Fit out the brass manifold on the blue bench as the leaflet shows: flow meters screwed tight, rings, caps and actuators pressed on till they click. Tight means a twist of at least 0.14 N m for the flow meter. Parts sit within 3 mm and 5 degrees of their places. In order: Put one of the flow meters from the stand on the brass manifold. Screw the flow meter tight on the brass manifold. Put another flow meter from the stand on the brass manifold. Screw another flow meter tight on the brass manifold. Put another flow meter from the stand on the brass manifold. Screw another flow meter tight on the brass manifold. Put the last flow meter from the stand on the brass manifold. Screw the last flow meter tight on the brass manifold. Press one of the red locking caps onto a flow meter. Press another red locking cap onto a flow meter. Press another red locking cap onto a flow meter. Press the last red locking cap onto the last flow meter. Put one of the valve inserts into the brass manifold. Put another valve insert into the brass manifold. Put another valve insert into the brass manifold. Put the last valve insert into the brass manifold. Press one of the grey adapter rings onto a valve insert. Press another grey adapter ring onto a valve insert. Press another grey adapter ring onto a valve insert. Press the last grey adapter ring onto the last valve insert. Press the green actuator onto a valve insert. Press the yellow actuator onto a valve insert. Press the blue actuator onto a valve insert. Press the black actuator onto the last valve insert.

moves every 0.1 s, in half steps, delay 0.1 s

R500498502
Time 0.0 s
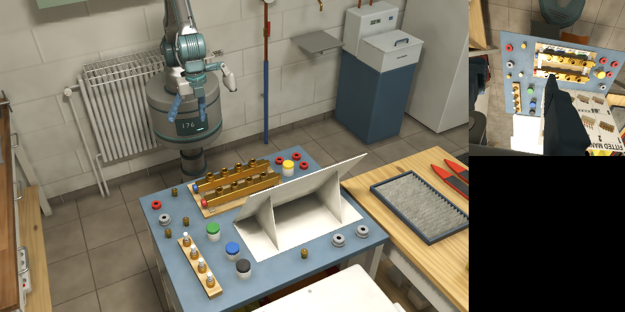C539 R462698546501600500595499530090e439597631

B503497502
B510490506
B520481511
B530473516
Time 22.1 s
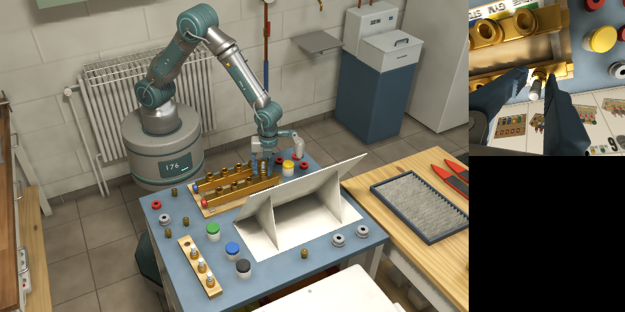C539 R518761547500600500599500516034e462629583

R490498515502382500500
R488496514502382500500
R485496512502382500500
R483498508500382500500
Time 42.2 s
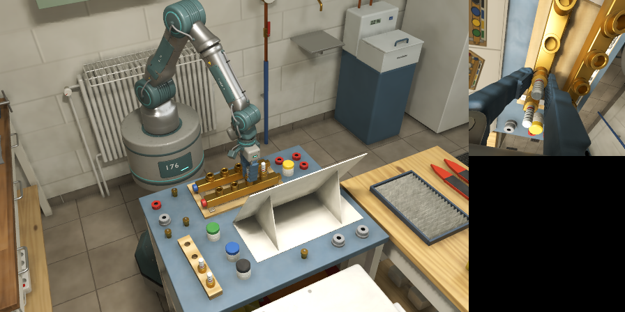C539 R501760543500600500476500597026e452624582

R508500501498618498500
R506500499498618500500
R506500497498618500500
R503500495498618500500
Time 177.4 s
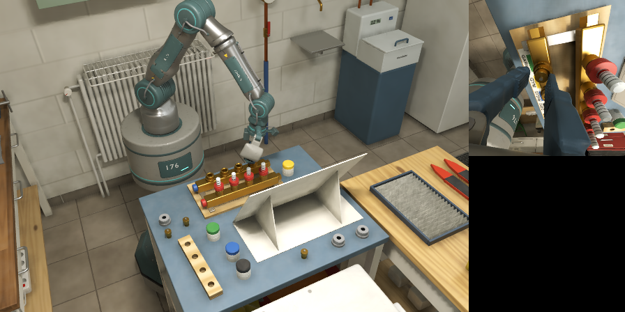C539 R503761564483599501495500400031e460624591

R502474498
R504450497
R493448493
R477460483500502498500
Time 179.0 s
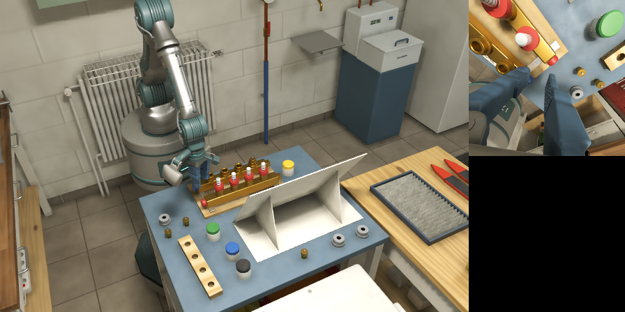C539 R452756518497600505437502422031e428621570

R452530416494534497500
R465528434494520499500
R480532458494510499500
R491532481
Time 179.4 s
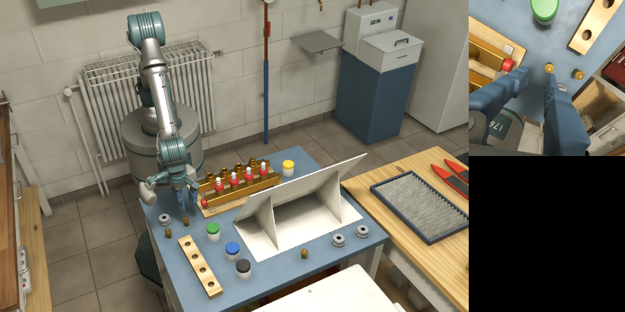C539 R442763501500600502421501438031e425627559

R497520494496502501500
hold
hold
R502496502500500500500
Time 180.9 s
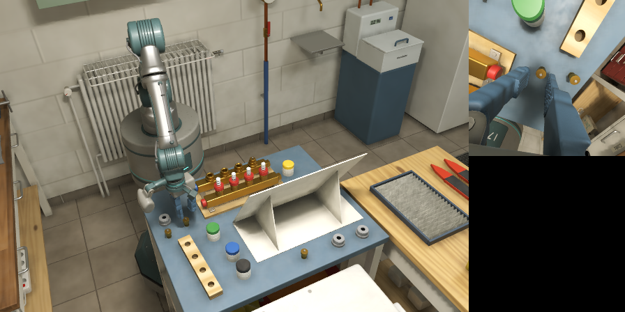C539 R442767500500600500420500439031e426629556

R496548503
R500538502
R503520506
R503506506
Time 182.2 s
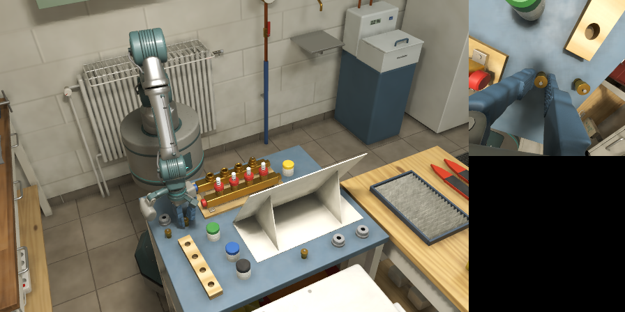C539 R442777500500600500420500440021e427634551

R512444516498492498500
R525428539498480498500
R541430561498468498500
R552438584500454498500
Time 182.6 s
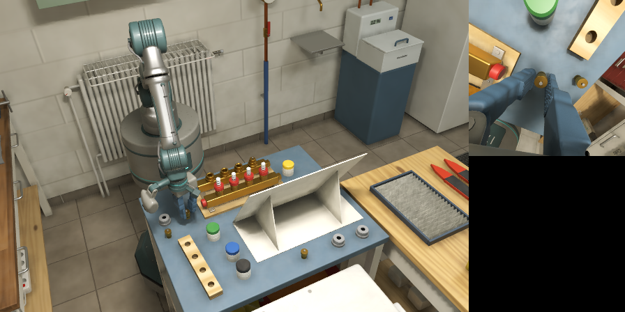C539 R446766506501600498428500431021e427624564

R556446599502446500500
R561454607502454502500
R569460608504470501500
R580466600504486501500
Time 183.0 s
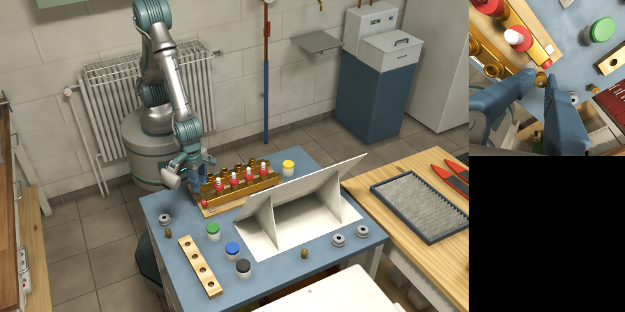C539 R458755527501600498454499411021e430616582

R589470593504494501500
R592478586502490500500
R592488582502482498500
R580498572504478497500
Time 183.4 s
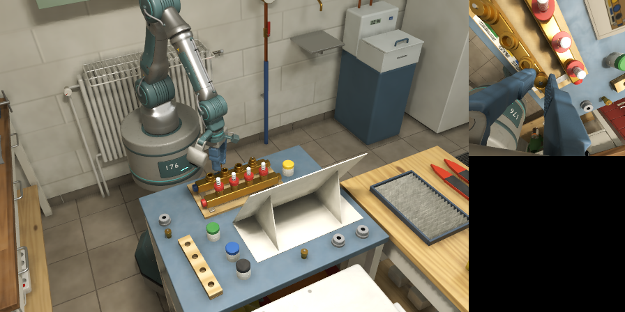C539 R477750546499600499462498407021e435613593

R566508558504476497500
R543518537502482498500
R523524521502490498500
R509516509502496498500
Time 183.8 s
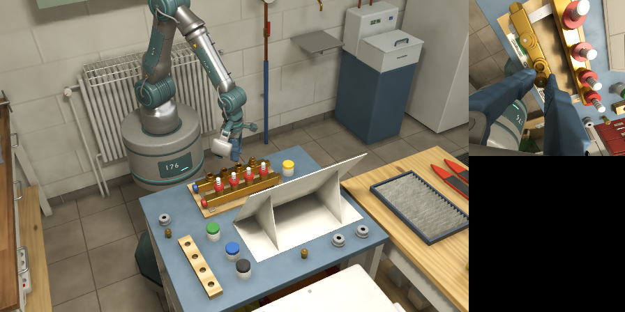C539 R490752557499600500477499403021e442615593

hold
R498498502
hold
hold
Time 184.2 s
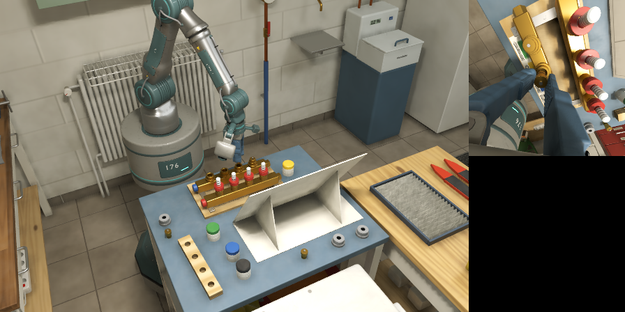C539 R490754558500600500478500403021e442616593

hold
R496498501
R496498499
hold
hold
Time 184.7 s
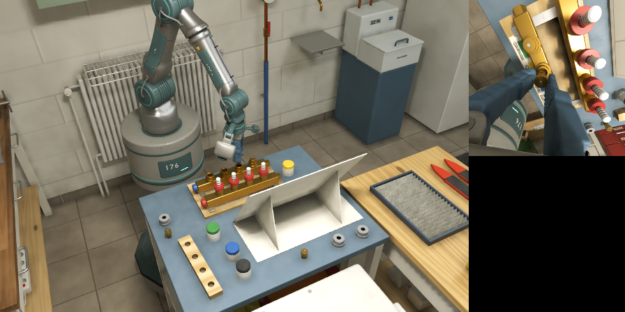C539 R490754558500600500478500403021e442616593

hold
R498508502
R498518500
R498522500
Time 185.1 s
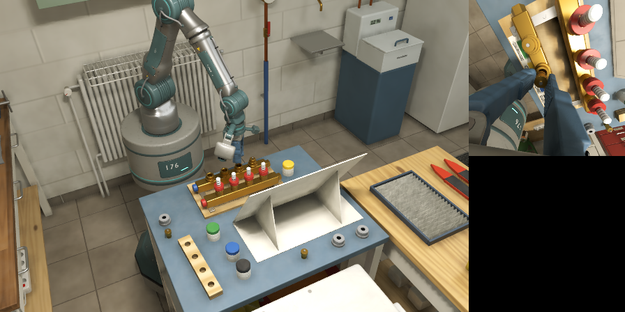C539 R490756558500600500478500403021e444617592

R498518500
R496520503
R496520503
R498512502
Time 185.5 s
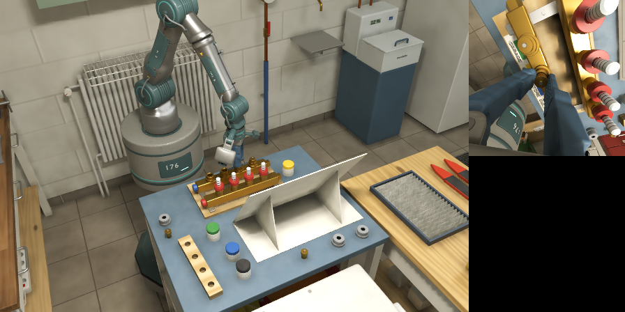C539 R490761558500600500478500403021e447619589

hold
hold
R498498500
hold
hold
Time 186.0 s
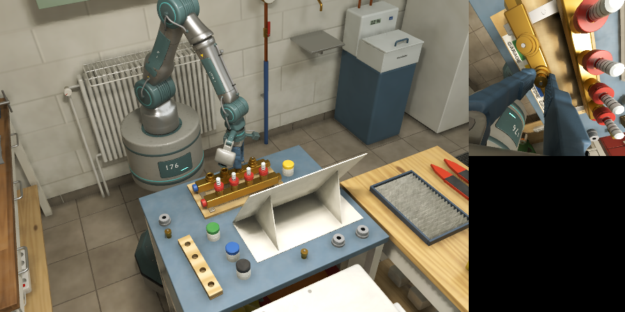C539 R490762558500600500478500403021e447619589

hold
R498498502500500500510
hold
hold
hold
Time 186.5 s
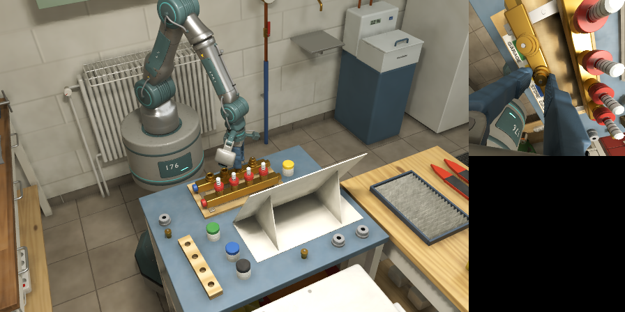C539 R490762558500600500478500403031e447619589

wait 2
R496498499
R495494497
R497472496
R495450497
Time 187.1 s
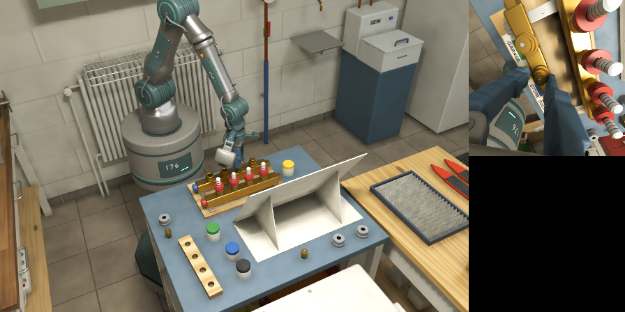C539 R490759557500600500478500403031e446618590

R485450490500498500500
R471462480500496500500
R450478462500494500500
R430488447500494502500
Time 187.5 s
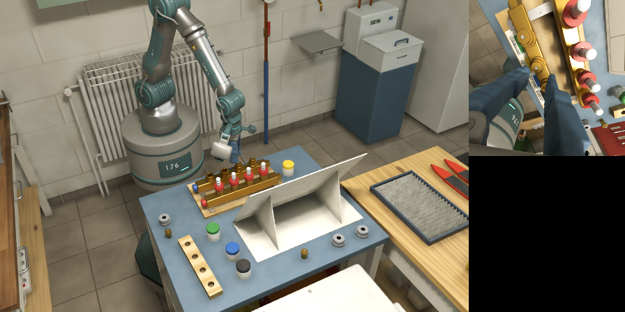C539 R485751552500600500480500402031e438614592

R414496431500494502500
R405502422
R400510415
R401514412
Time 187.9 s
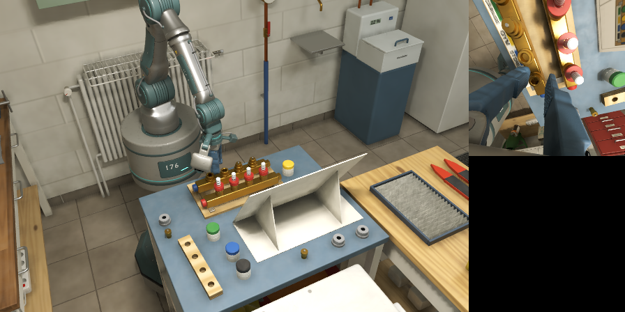C539 R465752536500600501483501401031e431615585

R405516408498502502500
R410516403498504500500
R419514396498500498500
R427514391495496497500
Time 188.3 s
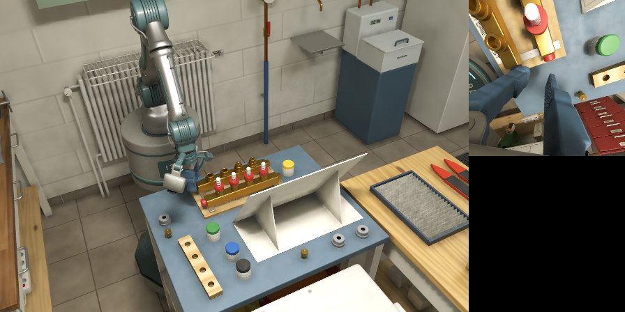C539 R447756514502600501482502402031e425619572

R433516390496498499500
R435520396498502502500
R444526411499506504500
R454530431497508505500
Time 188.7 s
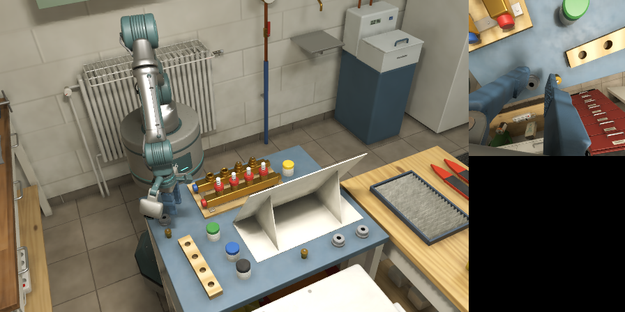C539 R433760492502600501481502402031e420628557

R472532457497506505500
R487532478
R495520493498502502500
hold
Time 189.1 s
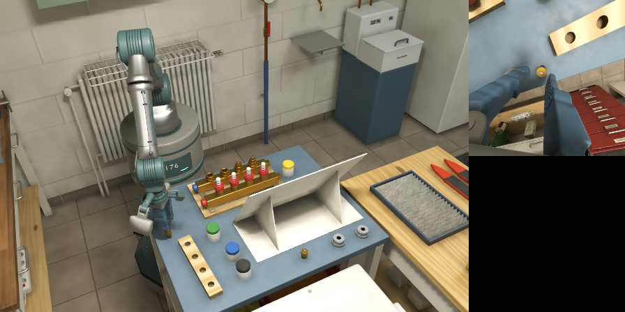C539 R429767485500600501478501402031e419633550

R500498502
hold
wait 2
R503496504
R505496503
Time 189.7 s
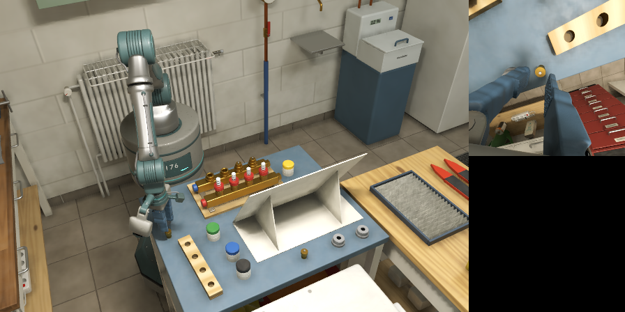C539 R429767485500600500478500402031e419633550

hold
hold
hold
R500520502
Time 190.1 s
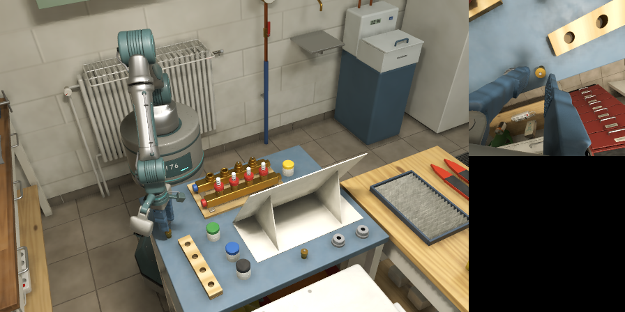C539 R430767485500600500478500402031e419633550

R500542502
R500548502
R500538502
R501520506
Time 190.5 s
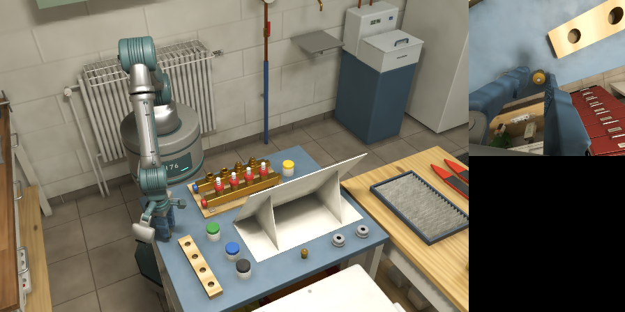C539 R430776485500600500478500402031e420638545

R501506508
hold
R501496504
R501496504500500500481
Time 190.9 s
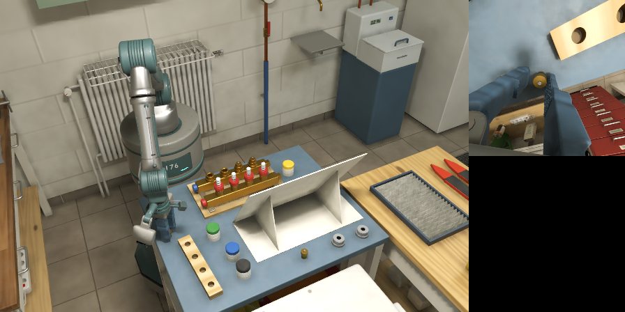C539 R430777486500600500478500402031e420638545

hold
hold
hold
hold
hold
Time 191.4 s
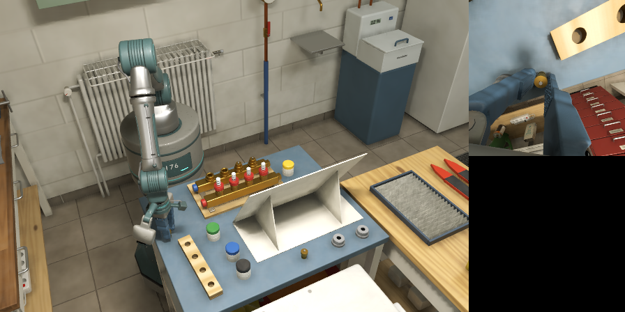C539 R430777486500600500478500402021e420638545

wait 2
R505478507500498500500
R510456517500496500500
R523448537500490500500
R536452556500484500500
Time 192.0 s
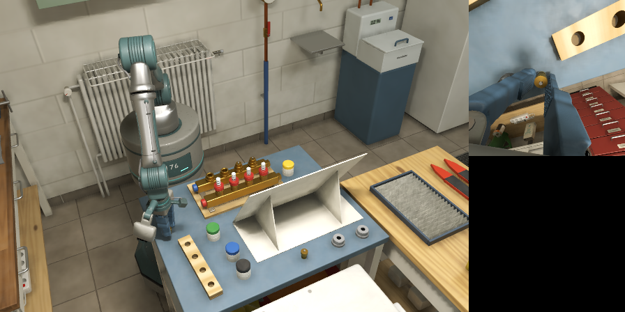C539 R431771488500600500480500402021e420633551

R550456574500474500500
R558456589500466500500
R565456596502460498500
R569456596503458495500
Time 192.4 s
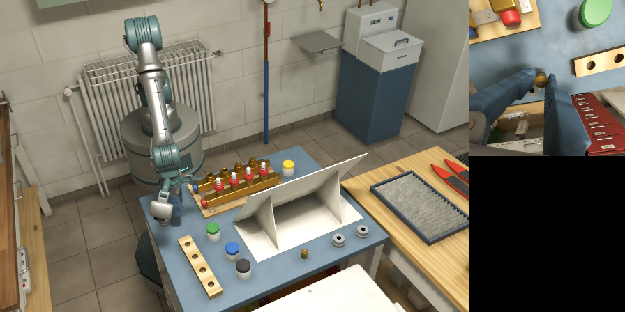C539 R442762505500600499501499400021e425623565

R569458596504464497500
R570462598502474500500
R570468598500482502500
R572472597500488502500
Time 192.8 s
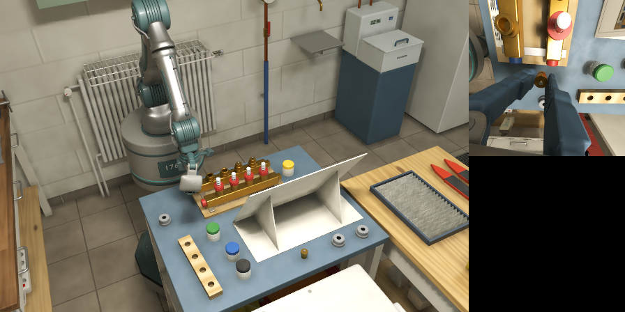C539 R457754526500600499525499403021e429616581

R575478591502486500500
R574484585502480500500
R562496570502478498500
R550504556504480497500
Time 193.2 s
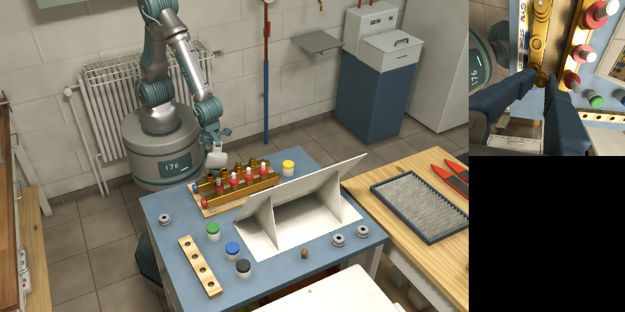C539 R472750545499600499537499407021e433613592

R533514536504486497500
R519520522502492498500
R507514509
hold
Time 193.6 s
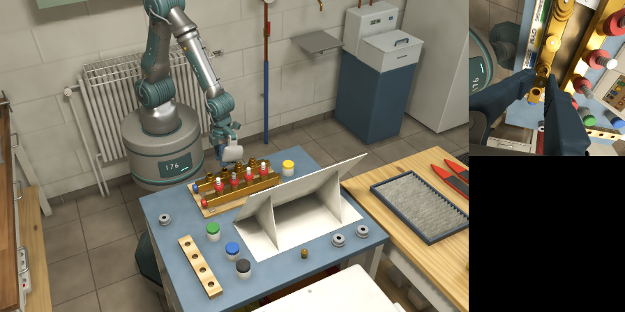C539 R479754552500600500546500411021e437614591

hold
hold
hold
R496498501
hold
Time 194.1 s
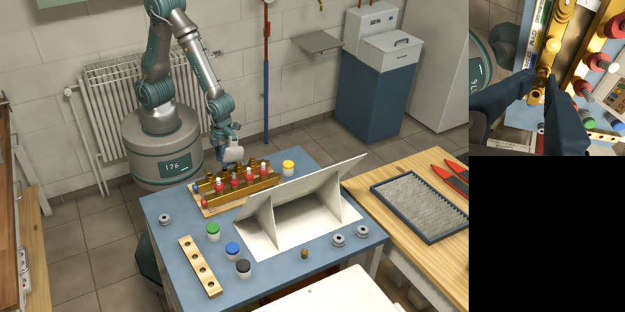C539 R479754552500600500546500411021e437614591

R496498501
hold
hold
R498508500
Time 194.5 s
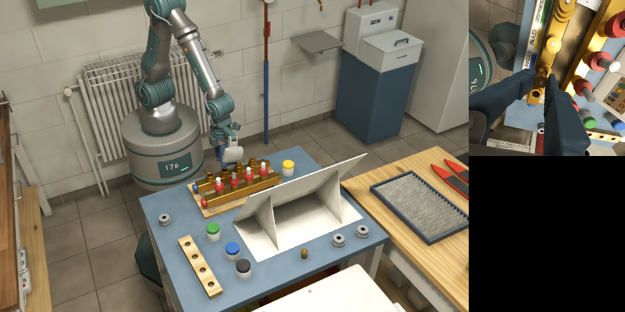C539 R478754551500600500546500411021e437614591

R500520500
R500522500
R500518502
R498518502
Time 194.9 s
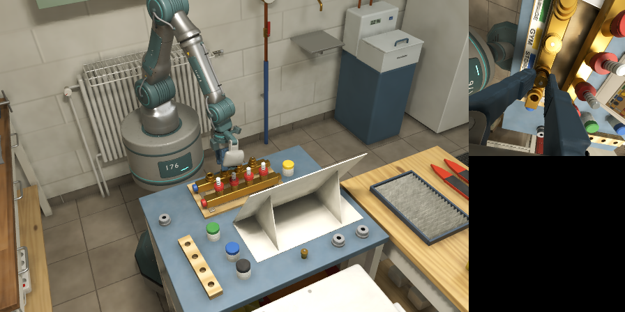C539 R479759551500600500546500411021e440616588

R498520502
R498514502
hold
hold
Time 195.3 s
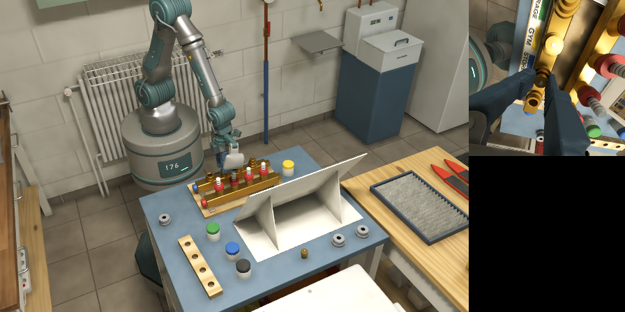C539 R479762551500600500546500411021e441617587

R498498500
hold
hold
R498498502
R498498502500500500510
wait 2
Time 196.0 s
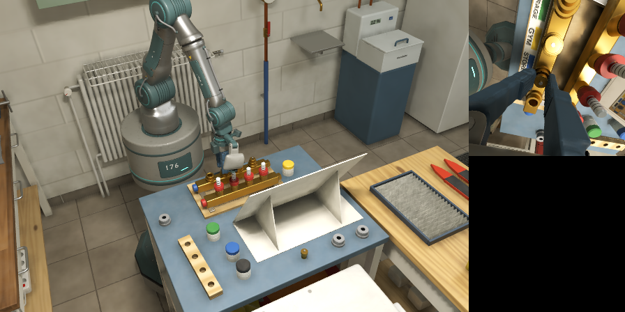C539 R479762551500600500546500411021e441617587

hold
hold
hold
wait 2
R498498498
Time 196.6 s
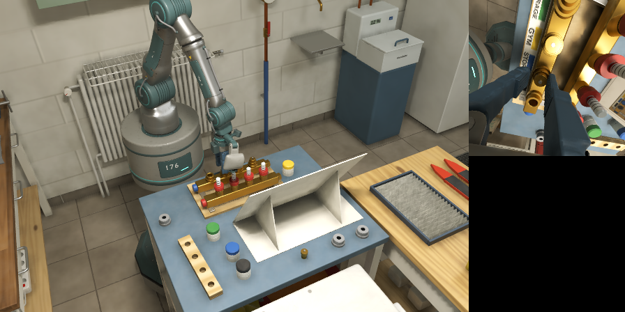C539 R479762551500600500546500411031e441617587

R499494496
R500472498
R498448500500496500500
R499442504500486500500
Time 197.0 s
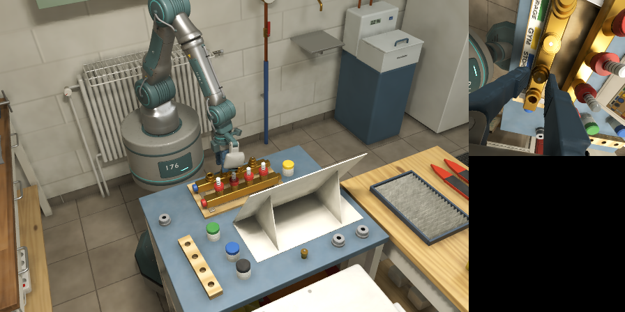C539 R479756551500600500547500411031e438615590

R503454508500472500500
R508470511500462500500
R512480515502456498500
R519484524502456500500
